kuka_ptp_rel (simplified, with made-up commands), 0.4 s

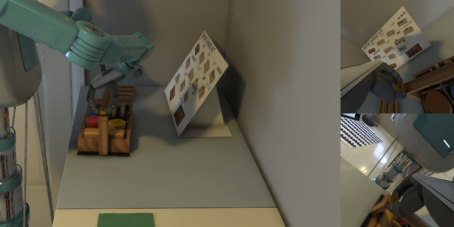R joints 63 0 -90 62 98 -92 -114, 329 14 160, 0 -1 -100, -100 8 0, 21, tips 15 28 124, 24 64 125, 7 63 125. L joints -17 33 -4 127 7 -72 39, 344 326 161, -1 1 -100, -96 -27 0, 20, tips 15 -27 125, 24 -62 125, 7 -62 126. Torso joints 456. Base. Camera 389 -1411 800, 9 91 -41, 100 -8 5

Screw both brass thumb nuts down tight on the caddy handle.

R: PTP_REL {A1 -5.15, A2 15.48, A3 4.64, A4 20.19, A5 -5.74, A6 22.97, A7 39.16}
R: GRIP(4.7)
R: SET_thumb({thumb_x 0.5, thumb_y 3.7, thumb_z -0.5})
R: SET_index({index_x -0.4, index_y -2.0, index_z -0.5})
R: SET_middle({middle_x -0.9, middle_y -2.0, middle_z -0.9})
L: PTP_REL {A1 2.54, A2 26.99, A3 -7.95, A4 -9.89, A5 42.47, A6 28.15, A7 -38.70}
L: GRIP(4.3)
L: SET_thumb({thumb_x 0.2, thumb_y -4.3, thumb_z -1.6})
L: SET_index({index_x -0.8, index_y 1.8, index_z -0.9})
L: SET_middle({middle_x -0.3, middle_y 2.7, middle_z -1.0})
SET_torso({t1 1.0})
